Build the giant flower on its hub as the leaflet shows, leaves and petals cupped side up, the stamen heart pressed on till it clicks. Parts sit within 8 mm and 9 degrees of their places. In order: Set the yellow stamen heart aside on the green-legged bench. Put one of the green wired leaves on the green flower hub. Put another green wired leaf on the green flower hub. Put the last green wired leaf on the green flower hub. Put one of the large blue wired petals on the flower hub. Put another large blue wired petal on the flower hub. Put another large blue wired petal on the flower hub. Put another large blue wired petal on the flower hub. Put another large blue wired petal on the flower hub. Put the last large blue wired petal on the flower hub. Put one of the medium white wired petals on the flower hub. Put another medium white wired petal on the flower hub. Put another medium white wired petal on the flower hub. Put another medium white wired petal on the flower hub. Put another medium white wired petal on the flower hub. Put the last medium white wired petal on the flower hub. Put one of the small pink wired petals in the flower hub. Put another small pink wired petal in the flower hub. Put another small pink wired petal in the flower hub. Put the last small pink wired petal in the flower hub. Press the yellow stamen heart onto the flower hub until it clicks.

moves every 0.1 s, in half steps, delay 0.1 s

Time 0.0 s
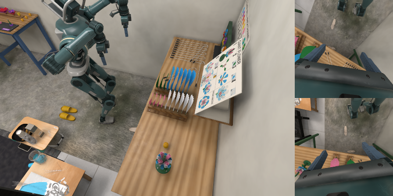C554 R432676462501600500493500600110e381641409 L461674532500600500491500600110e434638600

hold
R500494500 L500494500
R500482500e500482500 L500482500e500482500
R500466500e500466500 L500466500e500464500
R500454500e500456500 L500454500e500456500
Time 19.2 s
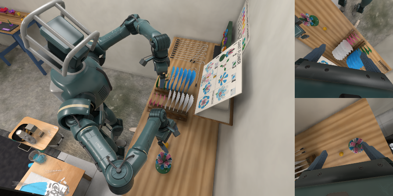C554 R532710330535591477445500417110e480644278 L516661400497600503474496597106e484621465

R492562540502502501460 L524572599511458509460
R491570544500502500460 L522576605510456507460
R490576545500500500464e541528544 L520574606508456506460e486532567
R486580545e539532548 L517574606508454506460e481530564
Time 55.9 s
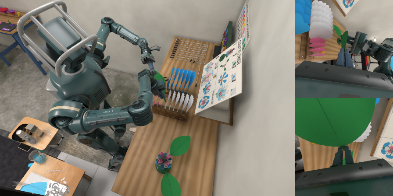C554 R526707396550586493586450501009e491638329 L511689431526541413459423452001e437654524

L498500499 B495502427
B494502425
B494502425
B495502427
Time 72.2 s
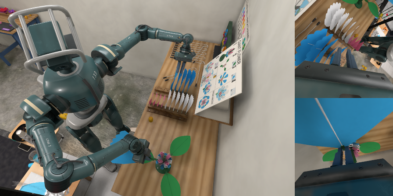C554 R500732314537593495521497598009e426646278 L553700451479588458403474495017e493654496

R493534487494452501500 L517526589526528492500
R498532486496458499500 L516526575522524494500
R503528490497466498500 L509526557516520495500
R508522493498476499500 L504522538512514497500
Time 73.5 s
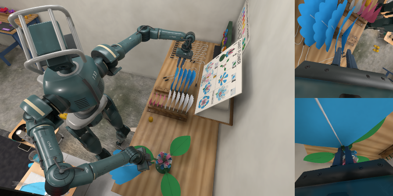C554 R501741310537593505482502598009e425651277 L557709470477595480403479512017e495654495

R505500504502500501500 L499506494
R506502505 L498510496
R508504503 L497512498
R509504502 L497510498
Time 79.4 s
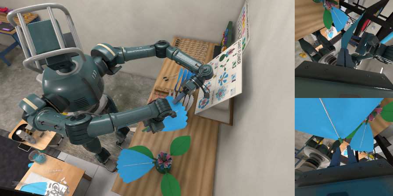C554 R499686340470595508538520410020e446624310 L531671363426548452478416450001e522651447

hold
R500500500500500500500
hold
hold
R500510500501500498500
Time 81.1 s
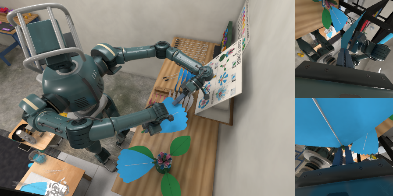C554 R497694341471595509538520410009e446626308 L531671363426547452479416449001e522651447

hold
hold
L500500500500500500516
hold
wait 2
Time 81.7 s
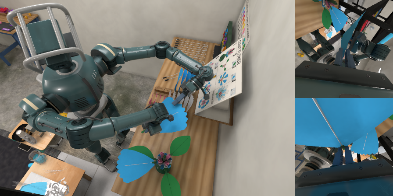C554 R497694341471595509538520410009e446626308 L531671363426547452479416449017e522651447

L506498502
L512492507
L520486513
L527482521
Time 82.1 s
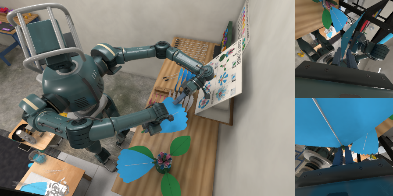C554 R497694341471595509538520410009e446626308 L533670364426547452479416449017e522650446

R502502497500504500500 L530484523500500497500
R506508492500510500500 L528492526500502493500
R509516482499520502500 L529508538499504484500
R516524469498534503500 L533526553496506472500
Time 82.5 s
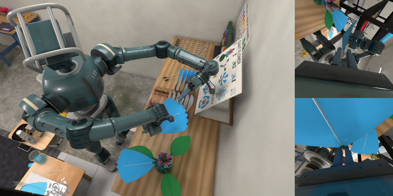C554 R498696339472595510533520408009e446628307 L539668370428550452475417450017e522648446

R522534459498548503500 L538542572496508462500
R526544450498558503500 L541554587497512455500
R527548442496566505500 L541558597498518453500
R526548440495568506500 L542556603499524456500
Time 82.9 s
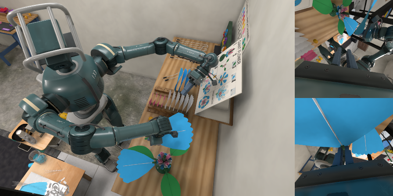C554 R503704329474595520495519402009e446635303 L548677387443569455448427455017e519649458

R522548441495568506500 L540550606499526459500
R521546443495568506500 L535546605501528463500e479496550
R517544445498568506500 L530542606503530467500
R514544445498568509500 L525538605500532470500
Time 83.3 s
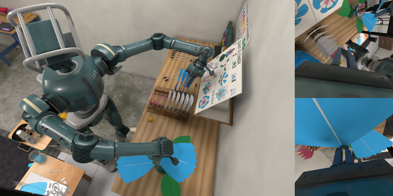C554 R508714316482594529444515418009e445643299 L557689410458584465421447469017e515649469

R513544444498568509500 L521536604500532474500
R510546447498568509500 L516534603500530477500
R511544450500568507500e484540472 L513532601500530480500
R510544455501568508500e483542477 L511528597499532482500
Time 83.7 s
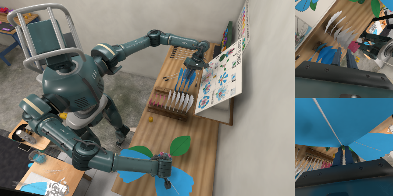C554 R510724304493593536410510458009e443652294 L561696433467591474407464490017e509651479

R510544457503568510500 L509524593499532484500
R511544466504568508500 L506524588500530487500
R514542475502562507500 L504524576499526489500
R514538485504552505500 L502522560499522492500
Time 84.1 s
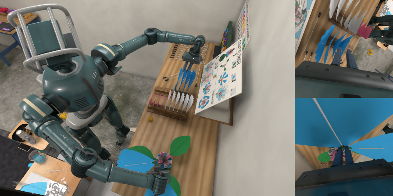C554 R512734295507592538400504508009e440659291 L563702453472594480404475512017e505652485

R512530497502538504500 L501520538499516494500
R509522505500522503500 L499520522500508497500
R507512510502510501500 L497514510501504498500
L498506503
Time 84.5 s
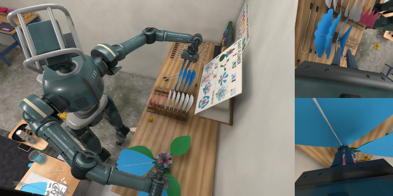C554 R515740295514592537405501533009e440662292 L563706461474595482405478522017e503653487

hold
R500500500
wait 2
L501502498
R500502503498502499500 L500504497499500502500
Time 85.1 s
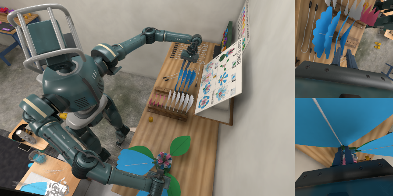C554 R515740295514592538406501533009e440662292 L563707461474595482405478523017e503653487

R501502506 L498508496
R502502507 L497510498
R504504508 L497512498
R503506510 L498512499
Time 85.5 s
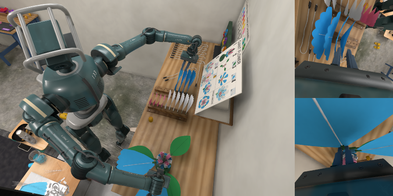C554 R515741296515592537406501534009e440662292 L562709461473595482405478523017e503654487

R503504510 L498510499
R503504510 L497508498
R503504510 L497510498
R504504508 L498510499
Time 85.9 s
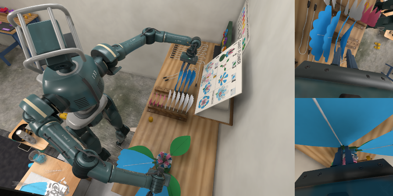C554 R516742298515592537406501534009e441662292 L562711460474595482405478523017e503654487

R504504508 L498510499
R503504510 L497510498
R503504510 L497510498
R503504510 L497510498
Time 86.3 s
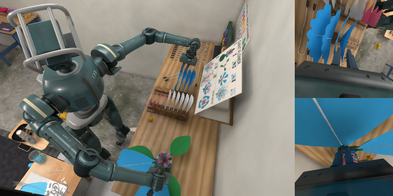C554 R517743300515592537406502534009e442663294 L561713460473595482405478523017e503654487

R504504508 L497512498
R504504508 L497512498
R503504510 L497508500
R503504510
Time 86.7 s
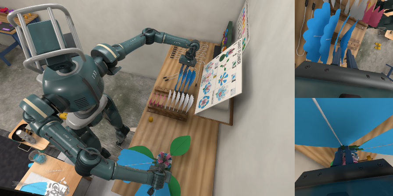C554 R518744302515592537406501534009e442663295 L561716459473595482405478523017e502655488

R503504510 L500500500
R504504508
R502504507
hold
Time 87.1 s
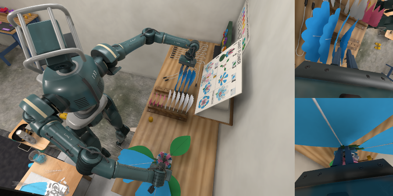C554 R518745304515592537406501534009e443664296 L561716459474595482405478523017e502655488

hold
hold
R500500503500500500510 L500500500500500500483
R500500503500500500507
hold
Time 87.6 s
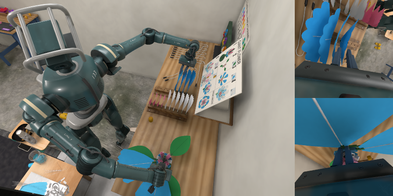C554 R518745304515592537406502534017e443664295 L561716459473595482405478523009e502655488

hold
R502496501 L500496500
R500486500 L499486502501500498500
R497472498500498500500 L495472504500500497500
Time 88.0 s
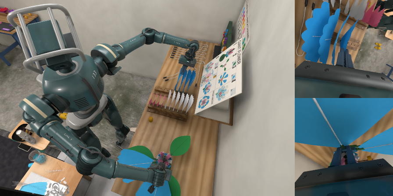C554 R518745304515592537406501534016e442663295 L560716459474595482405478523002e502654488

R495456496500496500500 L492466504
R488448503500484500500 L489466504500500497500
R476442515498468499500 L488468503498500499500
R460452520496454499504 L475472503498496503500
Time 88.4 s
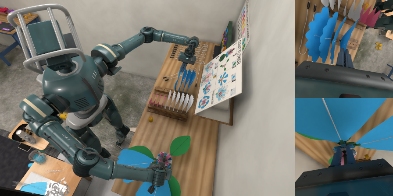C554 R516736304511592537403502525016e441655292 L559708460476595481405481523002e499653491

R454456527494442501500 L455478503498494509500
R452458533494434501500 L432484503499490517500
R452460539493432500500 L412488500497486523500
R452462539493432500500 L400492492498482529500
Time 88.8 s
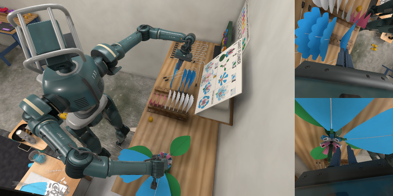C554 R506726311495594534402502480020e439646290 L547704460469593479405472517002e491653498

R454464540494432501500e501456511 L396490478496480535500
R458466541494432501500 L405490462494480538500
R461470544493430500500 L422490450492482537500
R465472546493432500500 L440492431490480535500e500506503
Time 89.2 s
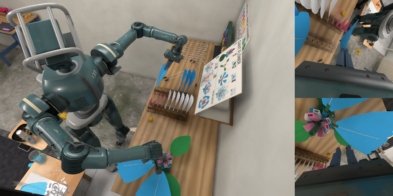C554 R496718320480596522425500434020e440637293 L526701455451582470414450505002e484652502

R467474546494432498500 L454492409489476534500e514506495
R469476547494432498500 L467494389487474533500e524504485
R472478549493432500500 L481496374487470530500
R477480550493434500500 L490498369488468529500
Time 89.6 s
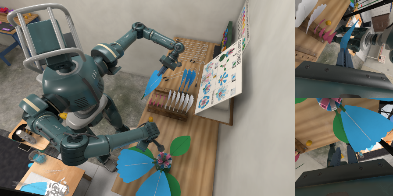C554 R489713331475597504469496405020e442630299 L516700433439564454429429495002e489653499

R481480554494434498500 L494496367488468529500
R483482555495432496500 L494494367491468528500
R485486556494434498500 L496492368492468530500
R487488553496440499500 L496492381494472528500e542506465
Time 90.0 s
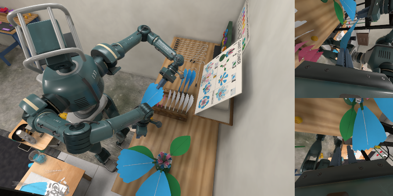C554 R485709343480597486521490403020e445626307 L514699404439547436449415486002e498655492

R490494545497448498500 L497492399496476525500e539502462
R494504531497462498500 L499492423499482517500e526506470
R494510518498478499500 L499496449500488510500e517506481
R495510509500490500500 L501500473498492506500
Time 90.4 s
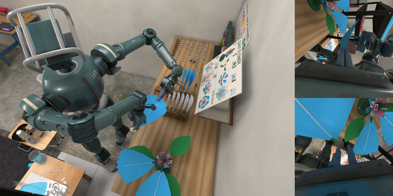C554 R483708352487596476553486416020e447624313 L513697385443536426467408481002e504656485

hold
R500502500 L501500498
L500500500
R500500500500500500500
hold
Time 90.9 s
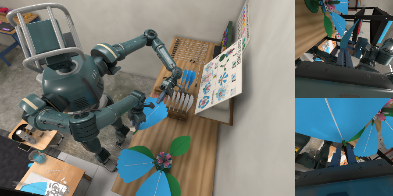C554 R483709353488596476555486418020e448625313 L513697382444534424469407481002e504656485

hold
R504510495
R508520493
R505524494501498498500
R499524494
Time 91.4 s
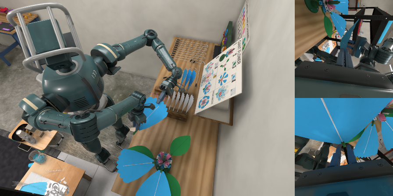C554 R484712352488596476555486418020e448627313 L513697382444534424469407481002e504656485

R496520495498500499500
R498514496
R498508499500500500500
hold
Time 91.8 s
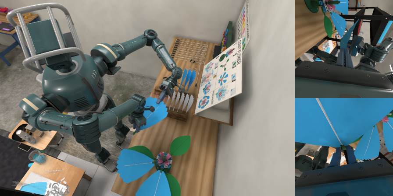C554 R483716351489596476556486418020e449628312 L513697382444534424469407481002e504656485

hold
R500500500500500500480
hold
hold
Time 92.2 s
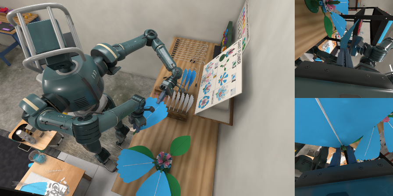C554 R483716351489596476556486418011e449628312 L513697382444534424469407481002e504656485

hold
hold
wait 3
B502500502
B505501505
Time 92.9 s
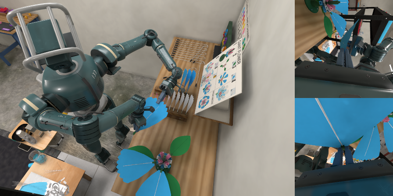C554 R483716351489596476556486418009e449628312 L513697383445534424469407481002e504656485

B507501506
B505500504
hold
B501500501
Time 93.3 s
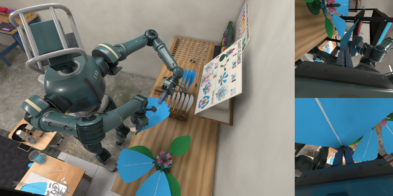C554 R486716351489596476557486419009e452628312 L515697383445534424469407480002e505656485

B502501502
B503501503
B504500504
B505500505
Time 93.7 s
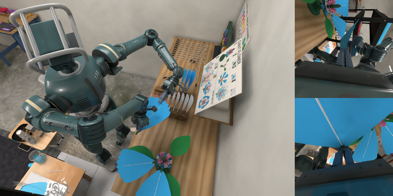C554 R488716351490596476558486419009e454628312 L517697383446534423469407480002e505656486

B506501505
B506501506
B507501507
B508501508
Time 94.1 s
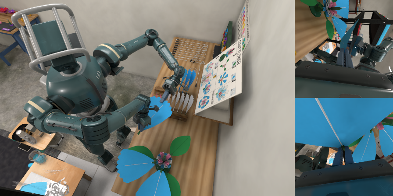C554 R491716351490596475559486421009e458628311 L519697384448534422469407480002e506656486

B509501508
B509501508
B509501508
B509501509
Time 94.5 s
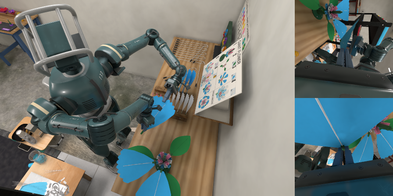C554 R495716352491596475561486422009e463628311 L523697385450534421470407479002e507656487

B510501510
B511501510
B511501510
B510501510
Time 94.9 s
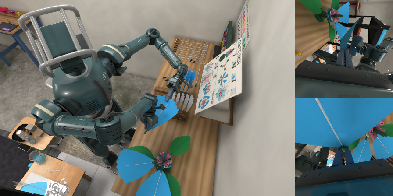C554 R501716352491596475563486424009e470628311 L527697387452534419471407478002e509656488

B510501509
B510501509
B510501510
B510501510
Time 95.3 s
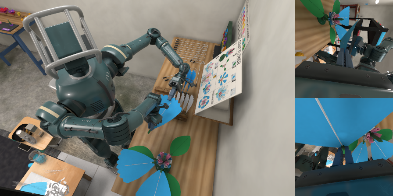C554 R506716353492596475566486426009e476628311 L531697388454534418471407477002e510656489

L500500500 B510501509
B509501508
B509501508
B508501508
